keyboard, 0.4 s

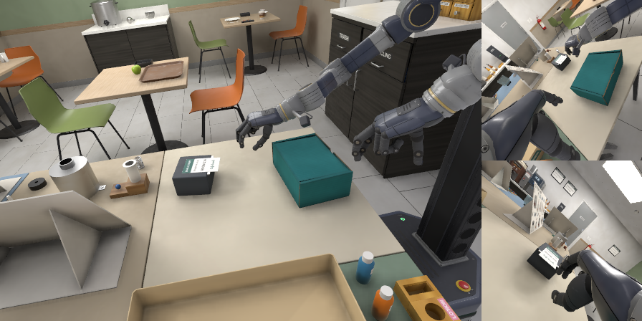R -23 469 764, -47 88 0, -88 -46 -9, 30, tips 15 24 124, 24 69 125, 6 70 125, -10 40 66, -22 39 59. L 274 362 492, 0 100 0, 94 0 -34, 96, tips 15 10 123, 24 -102 126, 7 -105 125, -10 -40 66, -21 -39 60. Base. Camera 1363, -6 57 82, 99 11 0

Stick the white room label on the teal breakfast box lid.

R> a48 f19 s31 k2 e5 j8 x1
